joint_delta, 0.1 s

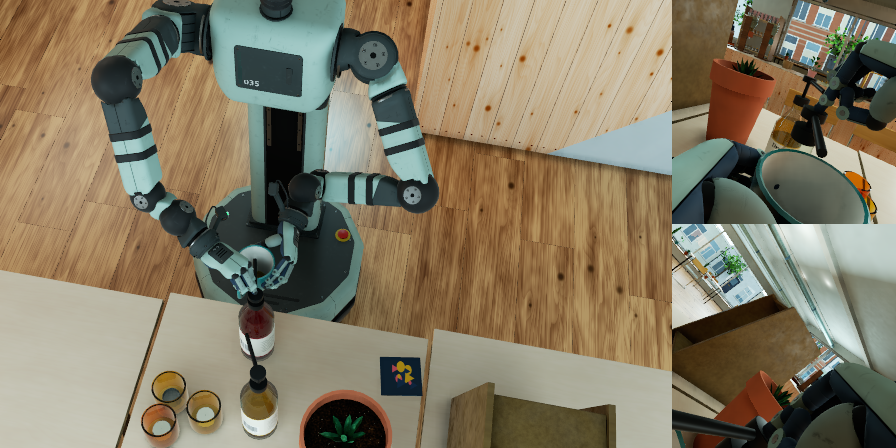R joints 118 6 20 92 -41 13 -58, 569 62 251, 30 50 -81, 40 70 58, 0, tips 18 37 68, 14 41 105, 5 37 63, -8 34 56. L joints 52 34 71 124 -85 57 -87, 483 51 187, 61 -71 -35, -76 -65 2, 75, tips 12 7 104, 17 -82 106, 3 -78 106, -11 -77 103. Torso joints 745. Camera 1346 271 1715, -55 -4 -83, -17 98 6

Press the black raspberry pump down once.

R491497499494505498501500t500500500i500499499m500500500r500500500 L502502500500505502506485t501482503i500504501m500510499r501503500
